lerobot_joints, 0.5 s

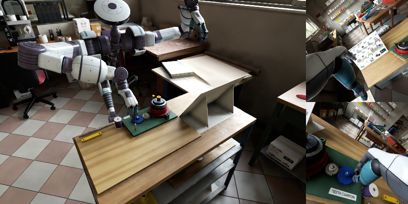R joints 140 45 -119 126 51 -69 95, 676 -120 79, 3 -1 -100, 100 -6 3, 1, tips 23 43 153, 26 73 155, 8 56 78. L joints 122 94 -47 123 97 -96 30, 477 484 424, 0 0 -100, -100 0 0, 119, tips 21 14 152, 30 -130 154, 6 -130 154. Torso joints 393. Base. Camera 1467 -424 746, -72 41 -56, 49 87 0
{"right_j1.pos": 139.6, "right_j2.pos": 45.5, "right_j3.pos": -118.6, "right_j4.pos": 126.3, "right_j5.pos": 50.7, "right_j6.pos": -69.3, "right_j7.pos": 95.1, "right_grip.pos": 1, "right_thumb_x.pos": 22.5, "right_thumb_y.pos": 42.8, "right_thumb_z.pos": 152.7, "right_index_x.pos": 25.5, "right_index_y.pos": 72.6, "right_index_z.pos": 154.6, "right_middle_x.pos": 8.5, "right_middle_y.pos": 56.3, "right_middle_z.pos": 78.3, "left_j1.pos": 122.4, "left_j2.pos": 94.2, "left_j3.pos": -46.7, "left_j4.pos": 122.6, "left_j5.pos": 96.5, "left_j6.pos": -95.6, "left_j7.pos": 29.7, "left_grip.pos": 100, "left_thumb_x.pos": 21.5, "left_thumb_y.pos": 13.6, "left_thumb_z.pos": 151.9, "left_index_x.pos": 29.9, "left_index_y.pos": -129.6, "left_index_z.pos": 153.6, "left_middle_x.pos": 5.8, "left_middle_y.pos": -130.1, "left_middle_z.pos": 154.5, "t1.pos": 392.7, "forward.pos": 0.0, "left.pos": 0.0, "turn_left.pos": 0.0}

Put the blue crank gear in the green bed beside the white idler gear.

{"right_j1.pos": 139.6, "right_j2.pos": 45.6, "right_j3.pos": -118.6, "right_j4.pos": 126.3, "right_j5.pos": 50.7, "right_j6.pos": -69.3, "right_j7.pos": 95.1, "right_grip.pos": 3, "right_thumb_x.pos": 22.4, "right_thumb_y.pos": 40.8, "right_thumb_z.pos": 152.1, "right_index_x.pos": 25.4, "right_index_y.pos": 74.8, "right_index_z.pos": 155.1, "right_middle_x.pos": 8.5, "right_middle_y.pos": 56.3, "right_middle_z.pos": 78.2, "left_j1.pos": 122.4, "left_j2.pos": 94.2, "left_j3.pos": -46.7, "left_j4.pos": 122.6, "left_j5.pos": 96.5, "left_j6.pos": -95.6, "left_j7.pos": 29.7, "left_grip.pos": 100, "left_thumb_x.pos": 21.5, "left_thumb_y.pos": 13.6, "left_thumb_z.pos": 151.9, "left_index_x.pos": 29.9, "left_index_y.pos": -129.6, "left_index_z.pos": 153.6, "left_middle_x.pos": 5.8, "left_middle_y.pos": -130.1, "left_middle_z.pos": 154.5, "t1.pos": 392.7, "forward.pos": 0.1, "left.pos": 0.0, "turn_left.pos": 0.0}
